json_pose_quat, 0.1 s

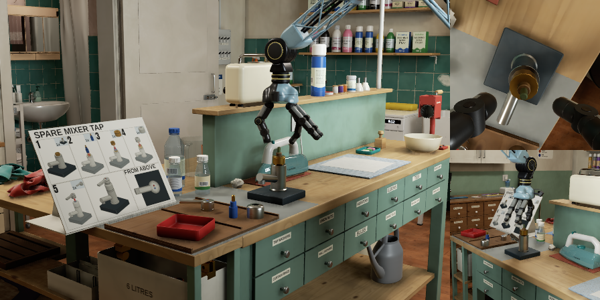R 732 246 202, 0 0 -100, -91 -42 0, 60, tips 0 -43 176, 30 124 157, 0 41 178, -30 125 157. Camera -390 1740 482, 66 -73 -17, -74 -67 0
{"arm": {"position": [0.732, 0.246, 0.202], "rotation": [0.000, -0.842, 0.540, 0.003], "gripper": 0.060, "thumb": [0.000, -0.043, 0.176], "index": [0.030, 0.124, 0.157], "middle": [0.000, 0.041, 0.178], "ring": [-0.030, 0.125, 0.157]}}

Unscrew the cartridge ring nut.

{"arm": {"position": [0.731, 0.246, 0.196], "rotation": [-0.001, -0.841, 0.541, -0.002]}}
